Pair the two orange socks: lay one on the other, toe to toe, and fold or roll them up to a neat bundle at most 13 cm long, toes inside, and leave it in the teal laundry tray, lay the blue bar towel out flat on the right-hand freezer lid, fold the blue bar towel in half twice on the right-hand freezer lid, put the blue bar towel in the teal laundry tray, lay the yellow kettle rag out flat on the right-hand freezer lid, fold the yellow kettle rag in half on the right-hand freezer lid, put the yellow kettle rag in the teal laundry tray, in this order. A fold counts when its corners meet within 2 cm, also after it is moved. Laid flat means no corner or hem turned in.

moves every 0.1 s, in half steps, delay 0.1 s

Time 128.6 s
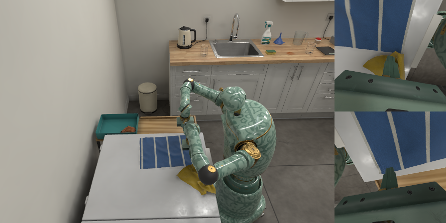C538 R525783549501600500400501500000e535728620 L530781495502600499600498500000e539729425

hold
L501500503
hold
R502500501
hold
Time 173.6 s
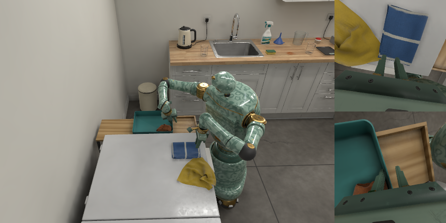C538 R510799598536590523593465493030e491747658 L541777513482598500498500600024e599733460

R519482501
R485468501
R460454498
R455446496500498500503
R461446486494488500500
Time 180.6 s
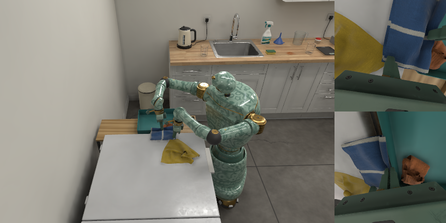C538 R484793573513596476497525597003e491744657 L506795552482598499498500600000e562742497

R500498523 L501508522
R498498546 L500508540e487514529
R498498559 L500508553
R498498557 L498508551
R498498551 L498506546
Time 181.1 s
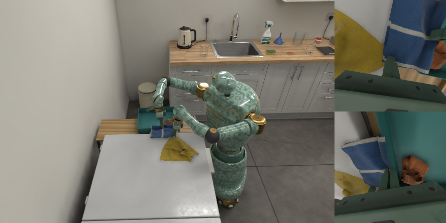C538 R484793582512596476497525597004e496744667 L506795560482598499498500600000e560743504

R499500549 L499504542
R498504546 L501502539
R499508544 L502500535
R499514542 L507490522
R499518542 L516478510
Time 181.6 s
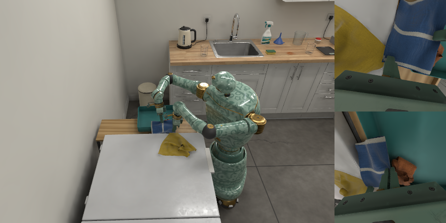C538 R484794594513596476497525597004e503745676 L506795570483598500498500600000e558742511

R499520542 L523470500
R500520540 L525468496
R499520538 L525468494
R500518534 L523470496
R500512523 L517478495
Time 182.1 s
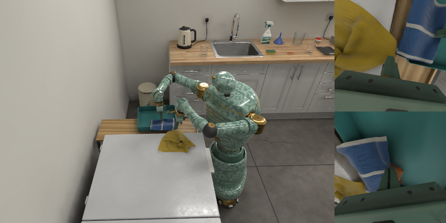C538 R483800605513596476497525597004e509746684 L511787569482598500498500600000e559737507

R500506513 L509490499
hold
hold
hold
hold
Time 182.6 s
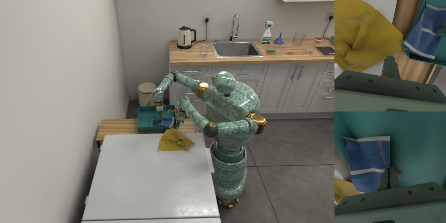C538 R483801608513596476497524597004e510746685 L513785569482598500498500600000e559736507

hold
hold
hold
L502502518496536505510
L501504537494570511511
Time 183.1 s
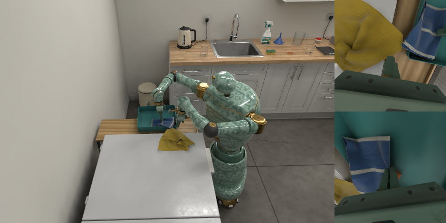C538 R483801608513596476497524597004e510746685 L513785569482598500500500600000e559736507

L502506546493584514500
L501506543490586516505e497506508
L501506543489586517500
L501506545489584519500
L502506546486584520500
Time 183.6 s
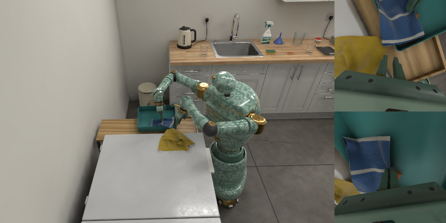C538 R483801608513596476497524597004e510746685 L513787581472596510570513571016e558736510

L501506543484582522500
L502506541483576524500
L501506537484568522503
L502502524488546515500
L502500511495522507500
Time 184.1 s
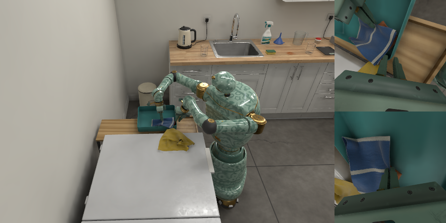C538 R483801608513596476497524597004e510746685 L513789592463591519593536508019e558734513

L500500504499508502500
hold
hold
hold
hold
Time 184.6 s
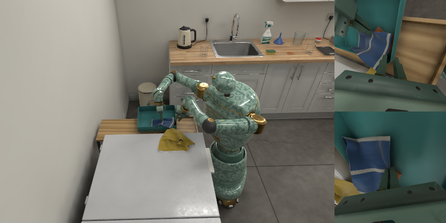C538 R483801608513596476497524597004e510746685 L513789593463591520593538502019e558734513

hold
L498478471495498490507
L493460444490498479516
L488464428490498475500
L487484425488498474506
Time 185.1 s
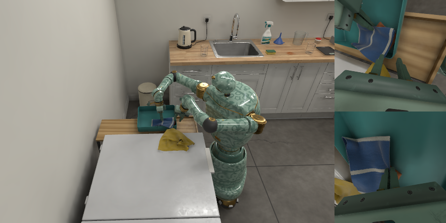C538 R483801608513596476497524597004e510746685 L512784585471595516596529501035e560729510

L485506424487498476500
L483520425487496476500
L481532425488496474500
L483536430487498476500
L488536451491498484500
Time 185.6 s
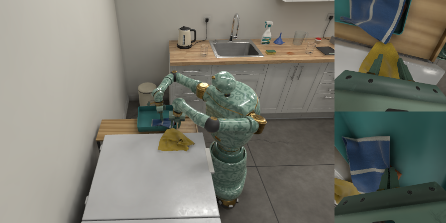C538 R483801608513596476497524597004e510746685 L507788565494600504600506502041e560729509

L494534470495498492500
L497534486497500497500
L500532496
L501520503498500499500
hold
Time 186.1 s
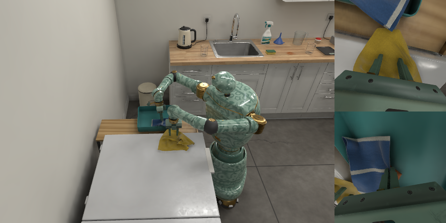C538 R483801608513596476497524597004e510746685 L506796559500600500600500502041e559733510

hold
hold
hold
L501510503500500500490
L500510504500500500490
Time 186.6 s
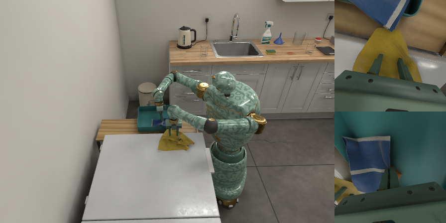C538 R483801608513596476497524597004e510746685 L506796559500600500600500502041e559733511

L500508504500500500490
L500508504500500500490
L500508504500500500490
L502508505500500500490
L502508505500500500490
